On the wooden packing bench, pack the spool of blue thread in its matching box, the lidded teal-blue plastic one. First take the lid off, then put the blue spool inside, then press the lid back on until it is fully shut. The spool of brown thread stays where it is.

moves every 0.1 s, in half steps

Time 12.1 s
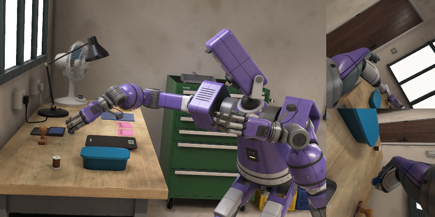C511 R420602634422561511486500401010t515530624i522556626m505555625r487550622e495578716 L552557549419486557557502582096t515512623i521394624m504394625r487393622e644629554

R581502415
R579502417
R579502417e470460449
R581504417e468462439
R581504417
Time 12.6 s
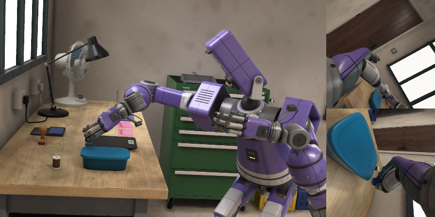C511 R441603612422561512486500401010t515531624i522556626m505555625r487550622e488569704 L552557549419487557557502582096t515512623i521394624m504394625r487393622e644629554

R579500417
R579500417
R579500417i498484493
R581502415e488460391
R579504417e494470390
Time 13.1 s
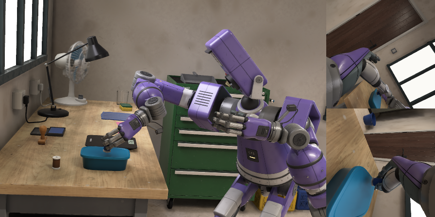C511 R461603591422562511486500401010t514530624i522555626m505555625r487550622e483556680 L552557549419486557557502582096t515512623i521394624m504394625r487393622e644629554

R577508419
R561524436
R546544454
R523560477
R508564490
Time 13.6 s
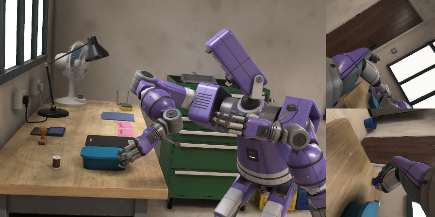C511 R476612576422562511486500401010t514530624i522555626m505555625r487550622e484555657 L552557549419486557557502582096t515512623i521394624m504394625r487393622e644629554

R500550500
R500536502
R500522500
R500514500
R500506500
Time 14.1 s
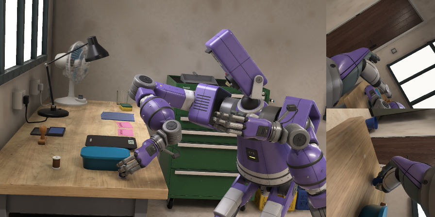C511 R476620576422562511486500401010t514530624i522555626m505555625r487550622e483559655 L552557549419487557557502582096t515512623i521394624m504394625r487393622e644629554

Rt504521493
hold
hold
Rt502511497i499492497m500498499
Rt499500500i500499500m500499500r500501500
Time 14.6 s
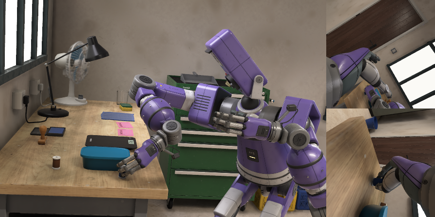C511 R476620576422562511486500401011t514530625i522556626m504555625r487550622e483559655 L552557549419486557557502582096t515512623i521394624m504394625r487393622e644629554

Rt500499500i500501500m500501500
Rt500499500i500502500m500502500r500502500
Rt500499500i500502500m500503500r500503500
Rt500498500i500503500m500503500r500504500
Rt501493500i500511499m500510500r500511500
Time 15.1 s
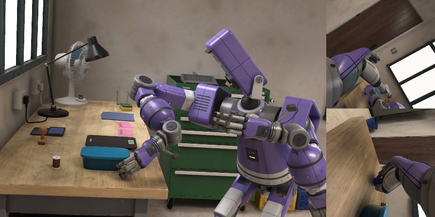C511 R476621576422562511486500401017t514527625i522559626m504559626r487554622e483559655 L552557549419486557557502582096t515512623i521394624m504394625r487393622e644629554

Rt501489500i499515499m500515500r501518500
Rt501486500i499518500m500518500r501520500
Rt500484500i499517500m500518500r501520500
Rt500486500i500514500m500515500r500515500
Rt500493500r500512500
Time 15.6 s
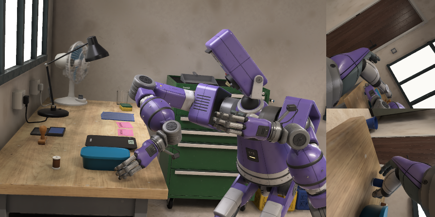C511 R476621576422562511486500401064t515506625i521585626m504585626r488583622e483559655 L552557549419486557557502582096t515512623i521394624m504394625r487393622e644629554

hold
hold
hold
hold
R506492498
R516480499
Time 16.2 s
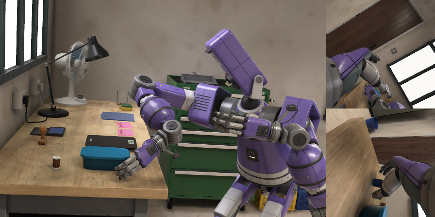C511 R476620576422562511486500401066t515506625i521587626m504587626r488587622e483559655 L552557549419486557557502582096t515512623i521394624m504394625r487393622e644629554

R522462497e504488496
R520448497
R514442499
R510442498
R506454498
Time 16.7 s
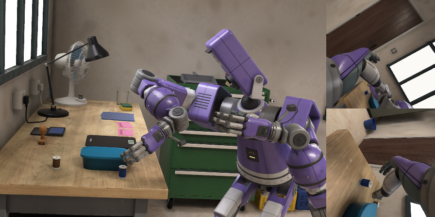C511 R481606575422562511486500401066t515506625i521587626m504587626r488587622e485553655 L552557549419486557557502582096t515512623i521394624m504394625r487393622e644629554

R502472498
R500488500
hold
hold
hold
Lt501511496m500496500r498482493
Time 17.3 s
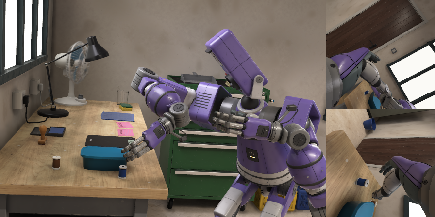C511 R481604575422562511486500401066t515506625i521587626m504587626r488587622e485551656 L552557549419486557557502582096t515512623i521394624m504394625r487393621e644629554

Lt502518492r497480491
Lt502517492r497480490
Lr497482487
Lr498483485
Lr498487488
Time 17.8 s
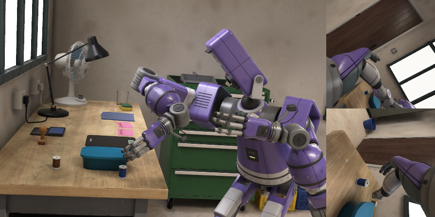C511 R481604575422562511486500401066t515506625i521587626m504587626r488587622e485551656 L552557549419486557557502582096t517528616i521394624m504390625r483359602e644629554

Lt500503498
hold
hold
R496498500t500494500i500507500m500507500r500508500 L494502504494502502500
R494498500500498498500t500488500i500513500m500513500r500513500 L486506507486502503500
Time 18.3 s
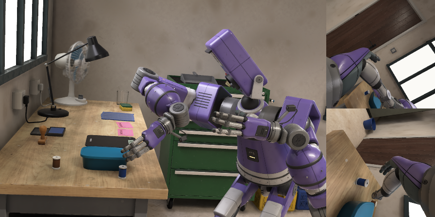C511 R480604575422562511486500401074t515502625i521591626m504591626r488592622e485551656 L551558550420487558558505581096t518531614i521394624m504390625r482355598e644629554

R492498498500498496500t500484499i500513500m500517500r500516499 L476508511476504505500
R492498498500498494500t500483495i500517495m500518497r500517497 L471510515470506509500
R490498498500498492500t500483492i500517492m500517493r500516494 L469512519466506509500
R488498500498498492500t502482491i500514491m500517490r500516491 L465516521464506509500
R486496499498498492500t500483489i500519487m500516488r500515489 L465514525462506510500
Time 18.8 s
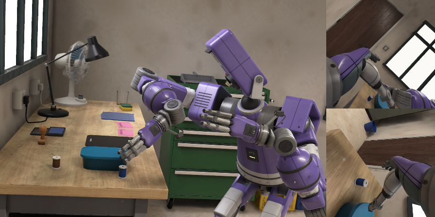C511 R478603574426566509488500401096t516475616i521615620m504619618r488618615e484551659 L544561554423500564561532573096t517531614i521394624m504390625r482355598e640630554

R486496501500498490500t499489492i500512490m500511492r500512491 L467516525462506510500
R484496501500496488500t499495495i500509493 L467516527462506508500
R482496505500496488500t500498498 L467516527462506508500
R480496507500496488500i500501499 L467516527464506509500
R482496507501496486500 L469516527464506509500
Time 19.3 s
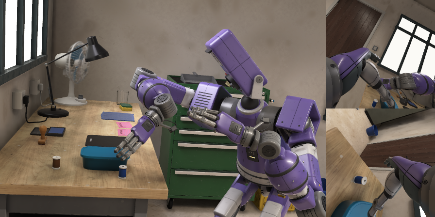C511 R474603575432573508491502400096t515467610i521626610m504627611r488627607e484552665 L536565561426514566560557556096t517531614i521394624m504390625r482355598e634630554

R482494507499496486500 L469518529462508508500
R482494509499496486500 L469518531462508510500
R484494511498496488500 L469520529462506510500
R483496513500496488500 L469520531462506508500
R485496515501496486500 L471520531462506508500
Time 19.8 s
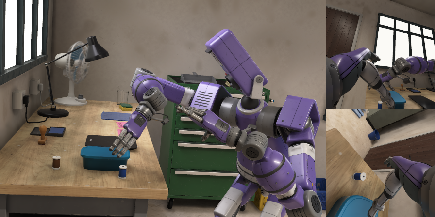C511 R470602578442581505495503400096t515467610i521626610m504627611r488627607e483553672 L527571569428532562557578526096t517531614i521394624m504390625r482355598e626629554

R485496517501498486500 L471520531464506509500
R485496519498498488500 L469520529464506509500
R487496520498496488500 L469520529462508510500
R487496520499496486500 L469522531462508510500
R489498520501496486500 L471522531464506509500
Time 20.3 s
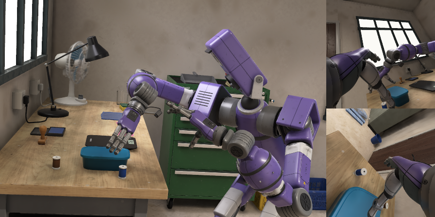C511 R467601583452588503498502400096t515467610i521626610m504627611r488627607e483555679 L519577577429545554550586494096t517531614i521394624m504390625r482355598e618628555

R491500522501496486500 L471524531462506508500
R491500524500496488500 L471524529462506508500
R491498524501496486500 L469524531462506510500
R493498524501496486500 L469524531464506511500
R497500524501498486500 L469526531462506508500
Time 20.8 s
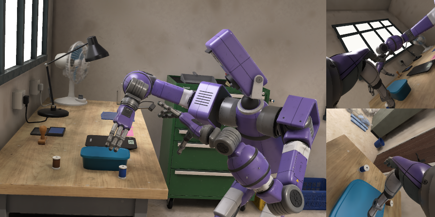C511 R465601589463593501502503400096t515467610i521626610m504627611r488627607e484557686 L511584584427555540542583463096t517531614i521394624m504390625r482355598e611626556

R497502526498498488500 L471526531462506508500
R501502526498496488500 L471526531462506508500
R503502528501496486500 L471528531462506510500e480482493
R505502528501496486500 L473528531464508509500e485476485
R505502528501496486500 L473528531464506509500e482478489
